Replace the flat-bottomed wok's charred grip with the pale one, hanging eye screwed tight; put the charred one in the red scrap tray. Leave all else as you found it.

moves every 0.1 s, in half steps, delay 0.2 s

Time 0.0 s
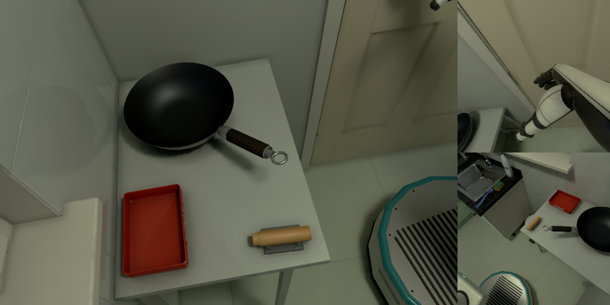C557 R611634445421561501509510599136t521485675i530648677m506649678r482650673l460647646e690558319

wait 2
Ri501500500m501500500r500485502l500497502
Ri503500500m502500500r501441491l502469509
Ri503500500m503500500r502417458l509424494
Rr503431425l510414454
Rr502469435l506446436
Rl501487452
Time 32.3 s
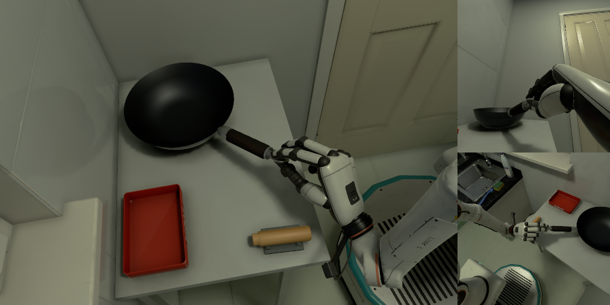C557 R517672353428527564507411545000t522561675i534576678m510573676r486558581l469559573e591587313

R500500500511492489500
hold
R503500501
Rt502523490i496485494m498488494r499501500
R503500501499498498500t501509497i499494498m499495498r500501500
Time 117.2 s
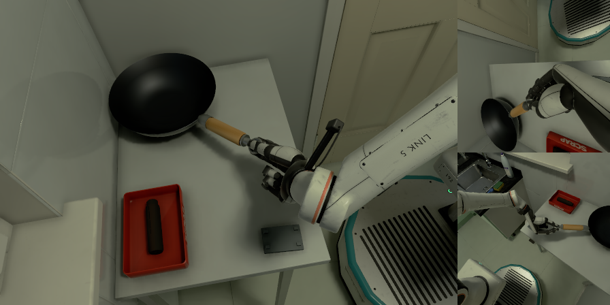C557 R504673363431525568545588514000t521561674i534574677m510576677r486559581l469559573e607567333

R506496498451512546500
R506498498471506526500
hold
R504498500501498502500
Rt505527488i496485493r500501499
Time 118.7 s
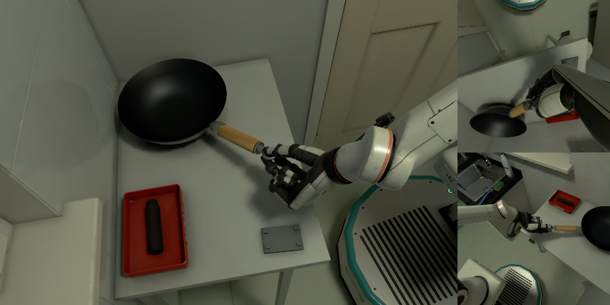C557 R513673356429526565507595470000t522561674i534574677m510575677r486561579l469560572e628557341

R523496487
R512496493
hold
hold
R503498501500502504500t504520492i497488495m498486493
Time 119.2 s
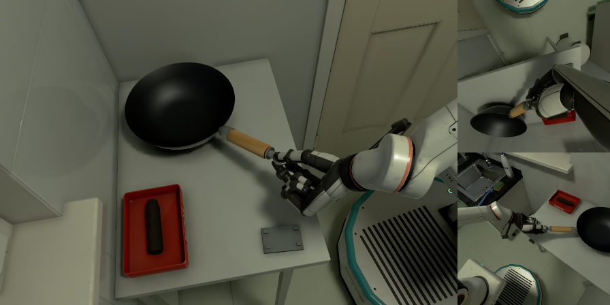C557 R518672353429526565507595470000t522561674i534574677m510575677r486561579l469560572e632556341

Rt501507498i499496499m499495498
Rt500499500i500501500m500501500
R503498501501500504500t500499500i500501500
Rt500499499i500502499m500502499
R502498499504498499500t500499500i500502500m500502500
R505496496523492481500t501494500i500506500m500507500r500499502l500499502
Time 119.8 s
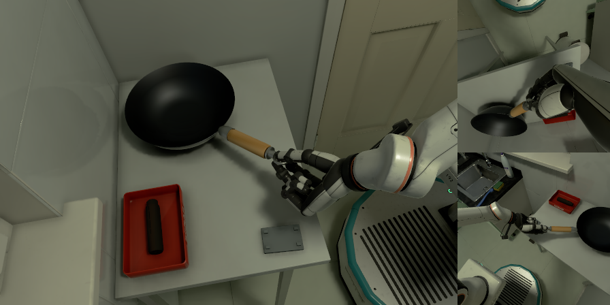C557 R518672353429526566505595469000t521559675i534576677m509577678r486561579l469560572e633556341

R510496492543484462500t500485501i500513501m500512500l500500504
R511494489557480448500t500482501i500517500m500515500r500497508l500498505
R513492489567478440500i500511501r500498505l501497508
R510494488572476436500t500494501r500496506
R509496490572476436500r500498505l500500504
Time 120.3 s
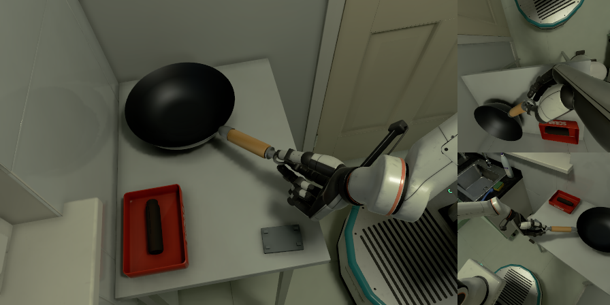C557 R520671351428525565532595498024t521545676i534590677m509590677r486559583l468559576e625558336

R506496493573476438500l501500503
R504496494575476439500r500500503
R503498497575476439500r500501502
R500500500574476440500r500501502l500499501
R497500503572476441500
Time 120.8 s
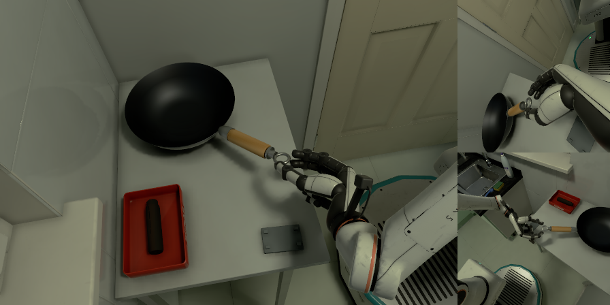C557 R522670348428526564568540561035t521539677i534594678m509595678r486556591l470556584e607570321

R496502506574476440500r500501501
R494502507574474440500
R491504510574474440500t500503500i500497500m500498500
R490504512574476440500t500505500i500495500m500495500l501500500
R490506512572476441500t500505500i500495500
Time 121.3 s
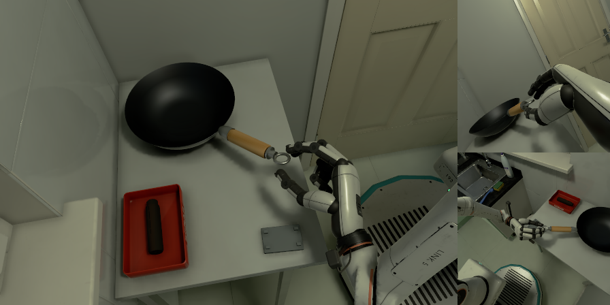C557 R521671348428526564548452574035t521539677i534594678m509595678r486557593l469555585e596583311

R490506512563478446500t500505500i500495500m500495500
R492504512552482457500t500504500i500495500m500495500
R497502510529488476500t500504500i500495500m500495500
Rt500504500i500495500m500495500
R503498501502500499500t500504500i500495500m500495500
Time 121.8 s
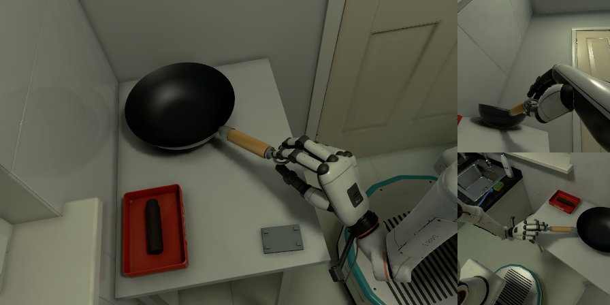C557 R518672351428526565496406533020t522546677i534587678m509588678r486557593l470555585e590588313

Rt500505500i500494500m500495500
R501498502501500502500t500505500i500494500m500495500
R501498502496500506500t500505500i499500499m500495500
R501498504477508519500t500505500m500495500
R501498504458516537500t500505500m500495500
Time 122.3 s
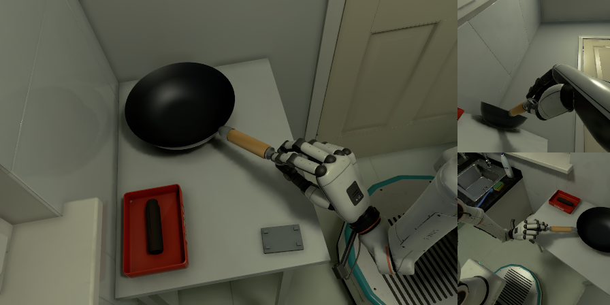C557 R518672351428525565492404528006t522552677i534580679m509580678r486557593l470555585e589588314

R501498502443520552500t500501499i500500501m499499499
R501500504433524560500t501513495i499493498m499493496r499500498l500500498
R501500504429526561500t503526489i498486495m498487493r499500496l500500496
R503498503426526560500t504533485i497483493m498482491r500500496l501501496
R503498503427524562500t505529487m499483491r500500496l501501496
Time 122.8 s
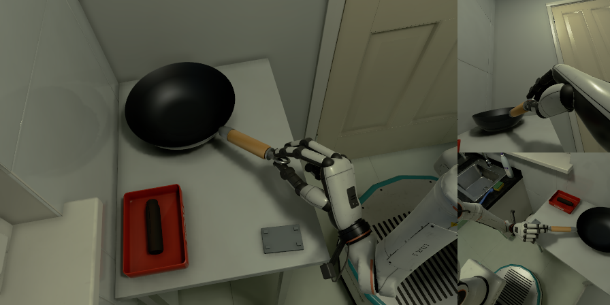C557 R518672352427524564531428562000t521558676i533579678m509577678r486557593l470555584e590588311

R503498501427524562500r500501496l501501496
R502498499428524559500r500501496
R501498502428522559500r500501496l500501497
R503498501428520559500r500501496l500501497
R503498501426520560500
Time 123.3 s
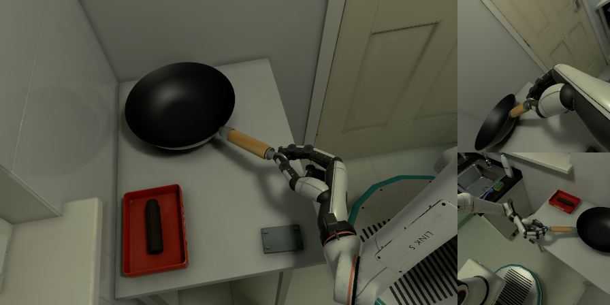C557 R518672353428523566569511571000t522562674i533577677m511575677r486558586l470557578e598578317

R502498499426522560500i497484493m496483491r499501497l500501497
R502498499427522562500
R502498499430520563500r500502498l500501498
R503498501431520560500
R503498501439516553500
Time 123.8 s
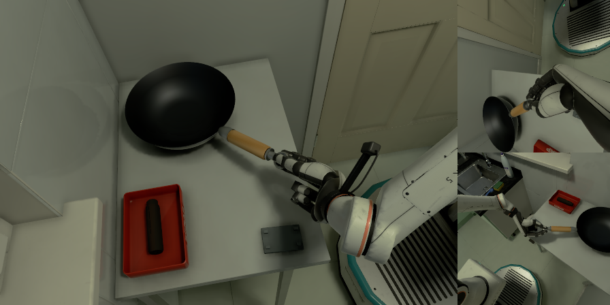C557 R518672353429524566550584523000t521562674i534577677m507575677r486559581l469558573e615563330

R503498501449514545500r499501499
R504500500469506527500
hold
hold
R503500501501500502500t503521491i497487495m501487493
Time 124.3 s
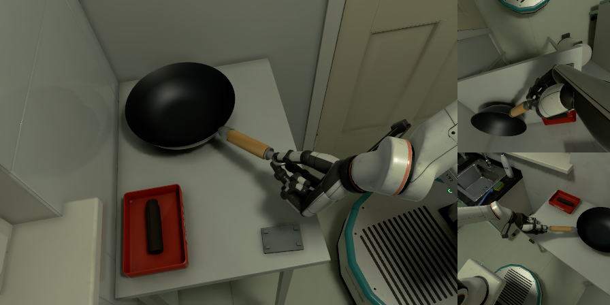C557 R517672352428526565507595470000t521562674i534577677m506575677r486561580l469559572e632556341

Rt501507498i499496499m501496498
R503498501501500504500t500499500i500501500m499500500
Rt500499500i500501500m499501500
Rt500499500i500502500m499502500
R503500501505498496500t500499500i500502500m500502500
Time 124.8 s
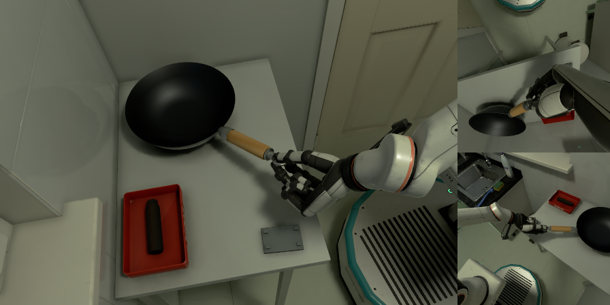C557 R517672352428525564505595469000t521560675i534578677m507576677r485561580l469559572e633556341

R506498498523494481500t500494500i500506500m500507500r500499502l500499502
R510496492542486465500t500484500i500512500m501513500r500498506l500499504
R510494488556480451500t501481501i500514501m502515501r500498505l501498504
R511492489566480443500t500486501i500509500r500498509l501498508
R511494489571478439500t500494501i499504500m501505500
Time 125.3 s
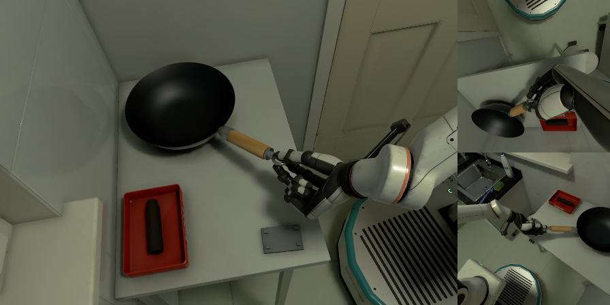C557 R519672351427525564520597486011t521552675i534585677m507584677r486559582l468558574e629557338

R508494488571478439500r500499507l500500504
R507494491573478438500r500500503l501500502
R504496494573478438500r500500502l501500502
R501498497572478441500
R500500500572478441500l501499501
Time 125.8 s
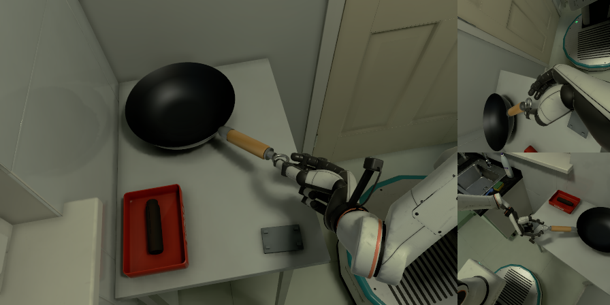C557 R521670348428526564564558549035t521538677i533594678m508594678r486557593l469556582e611567324

R499502503574476440500
R496502506572476441500
R492502507570476441500
R491504510572476441500t500503500i500499500m501498500
R490506512572476441500t500505500i500497500m501496500
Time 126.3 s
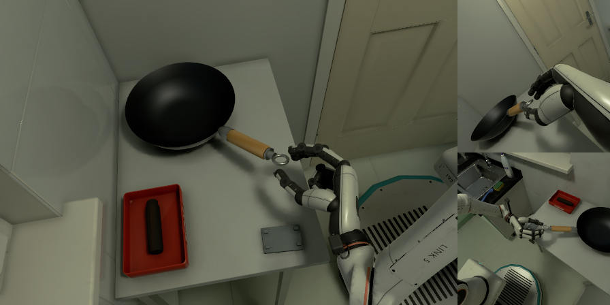C557 R521671348428527565559475576035t521539677i533594678m508594678r486557594l470555584e597581312

R488506513570476441500m500496500
R490504512562478449500t500504500i500497500m500495500
R493504511550482457500t500504500i500497500m500495500
R497502508529488476500t500504500i500497500m500495500
Rt500504500i500497500m500495500
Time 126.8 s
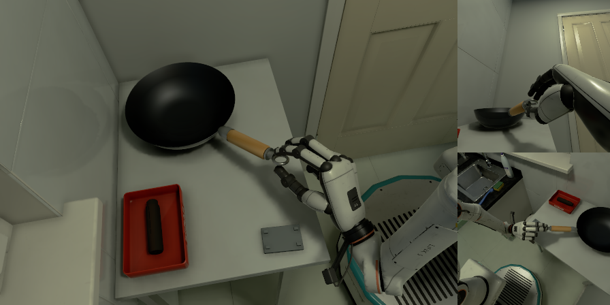C557 R518672350429526565510412546026t521544677i533591678m509590678r486557594l470555584e590588312

Rt500504500i500497500m500495500
Rt500504500i500497500m500495500
Rt500504500i500496500m500495500
R503500501497502503500t500504500m500495500
R503498501479508519500t500504500i500496500m500499500
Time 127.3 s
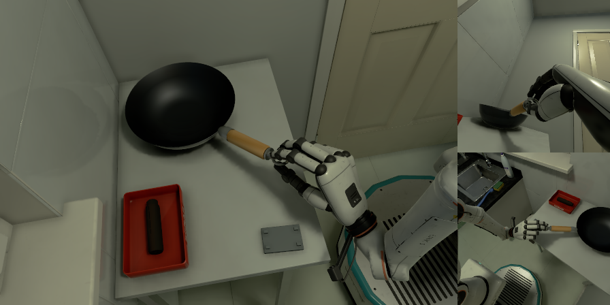C557 R517672351428525565498406535013t522550677i533586678m509582678r486557594l470555584e589589313

R501498504460514536500t500504500i500496500m500501499
R501498504444520549500t500504500i500496500m500502500
R501498504434524557500t500499500i500496500
R503498501433524560500t500499500i500496501
R503498503431524560500i500496500
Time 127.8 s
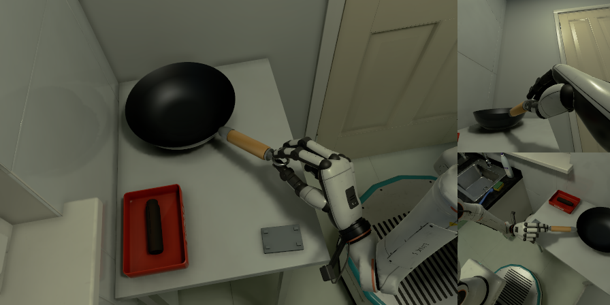C557 R517672352428525565525422557005t521555677i533580678m509582678r486557594l470555584e590589311

R501498504430524559500i500495500
R501498502430524559500t501514495i499495497m499492496r500500498l500501499
R503498501430524559500t504528489i497490495m499486493r500500496l500501497
R503496503430524559500t506537484i497487493m498481490r500500496l501501496
R503496501430522559500m499481491r500500496l501501496
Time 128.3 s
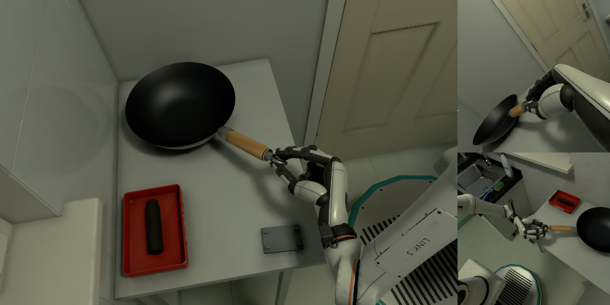C557 R517672352428524565567498574002t520554677i533573678m509582679r486557593l470555584e596580315

R502496499430522559500m499483491r500500496l501501497
R502496499432522558500r500501496l501501497
R503496501430520559500r500501496l500501497
R503496501430520559500r500501496l500501497
R503498501432520558500r500501496l500501497
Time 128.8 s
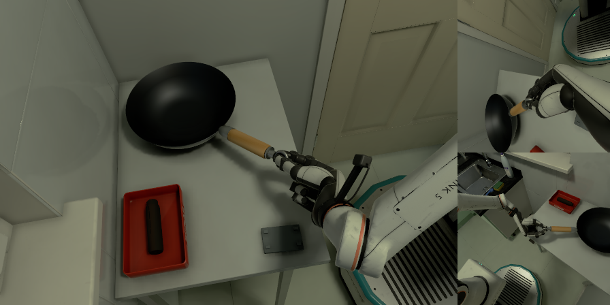C557 R517673352429523567557575534000t522562674i534573676m509580678r486557587l470557578e611566327

R503500501441518552500r500501496l500501497
R504500500450514543500l500501497
R504500500471506524500m499483492r499502498
hold
Rr499502499
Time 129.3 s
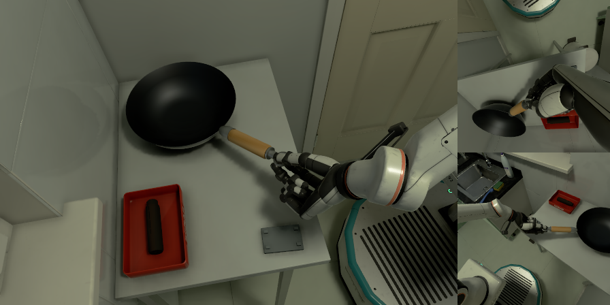C557 R517672352430525567509596474000t522562674i534573676m509580678r486559581l469559573e630557339

Rt503523490i497490496m498486493r500502498
Rt502519492i497492497m499488494
Rm499488494r500501499
R503500501499500503500t501510496i499496498m500494497
R503500501497500503500t501500500i501499500m500499500r500499500
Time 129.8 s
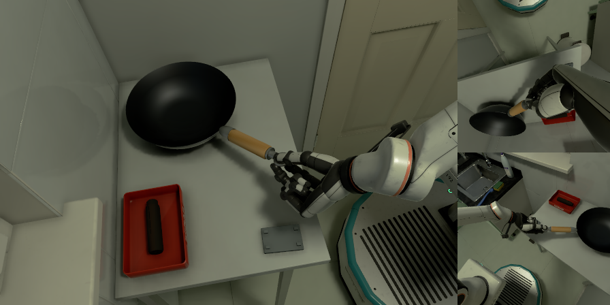C557 R517672352429525565507595471000t522562674i533574677m509580678r486561579l469559572e632556340

R501498502t500499500i501501500m500501500
R501498502499500503500t500499500i500502500m500502500
Rt500499500i500502500
Rt501498500i500503500m500503500
R504498499513496489500t500489501i500510501m500508500r500499502l501498505
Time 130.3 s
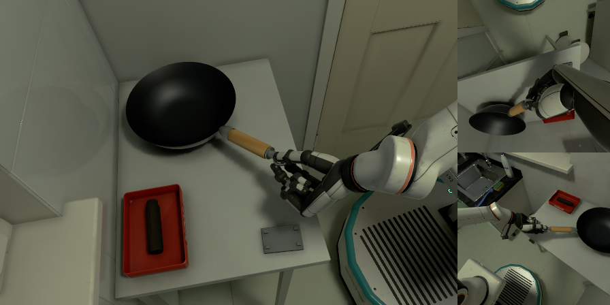C557 R517672352428525565505595469000t521559675i534575677m509582678r486560579l469559572e632556341

R507496495537488469500t500480501i500516501m500513500r500497509l500498504
R509494490556480451500t500482501i500515501m500510500r500498507l501497508
R513494489567478440500t500490501m500505500l500499505
R513494489573476434500i500504500r500500503
R509494490577476432500l500500502
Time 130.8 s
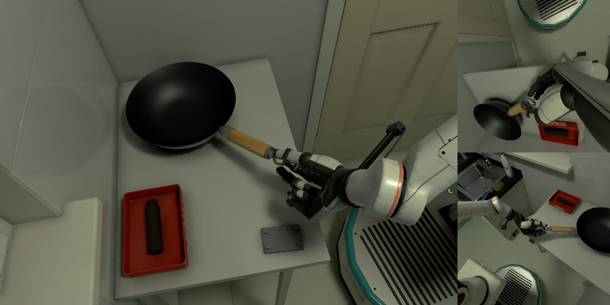C557 R519672351428525564533594501033t521539676i534592678m509595678r486558587l469556579e626558337

R507494491578476434500r500500503l501500502
R506496493580476433500r500500503l501500502
R503496497578474434500r500500503l501500502
R502498499578474434500r500500503l500500502
R498500501578474436500r500499502l500499502
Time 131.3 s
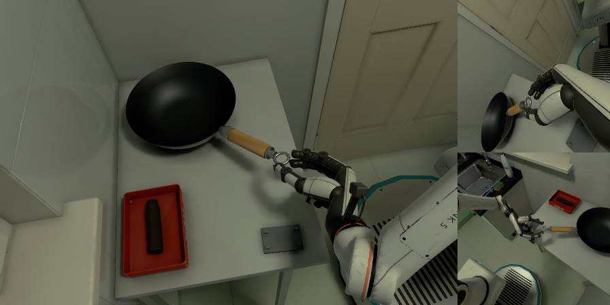C557 R521671348428527564570532564035t521538677i534594678m509595678r486558591l469556582e607570321

R497502503580474435500
R494502507578474436500
R492502507578472436500l501500500
R491504510578472434500t500506500i500496501m500494500
R489504511576472435500
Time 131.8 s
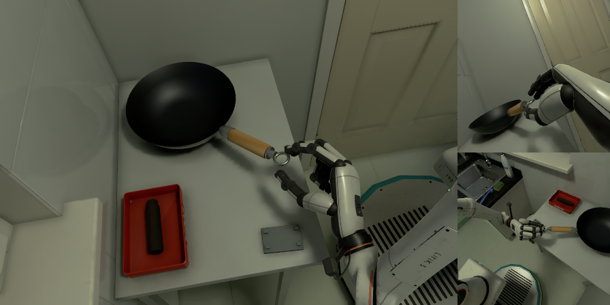C557 R520671348429527565541441569035t521538677i534594678m509595678r486557593l469555585e595584310

R488506513573474438500t500506500i500495500m500494500
R490504512565476445500t500505500i500493500m500494500
R493502511549482460500t500505500i500493500m500494500
R498500505523490481500t500505500i500494500m500494500
R501500502t500505500i500493500m500494500
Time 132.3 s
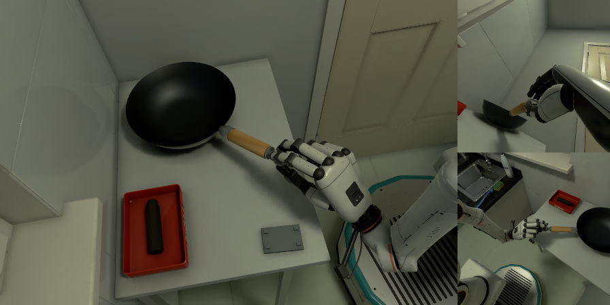C557 R517673351429526566481403517019t522546677i534587679m509586678r486557593l470555585e590587315

Rt500505500i500493500m500494500
Rt500505500i500493500m500494500
Rt500505500i500498499m500494499
R501498502489504511500t500505500
R501498502466512530500t500505498i499494498
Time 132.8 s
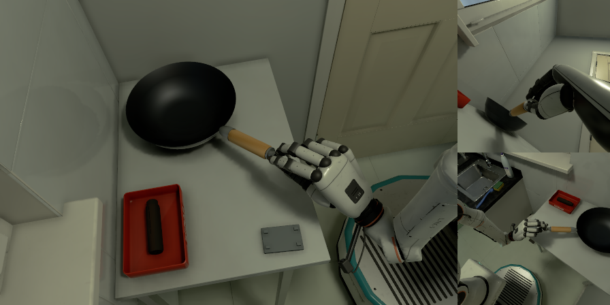C557 R517673351428525565476404511002t522554677i534578679m509577678r486557593l470555585e589586317

R501498502448520548500t502519493i497488496m499491495r500501497l500501497
R501498504435524559500t504531486i496482493m498484491r500500496l501500496
R501498504427526566500t506534484i495481492m498482489r500500496l501501496
R501500504423528568500m498483490r500500496l501501496
R501500502423528568500t507529487i495481492m499483491r500500496
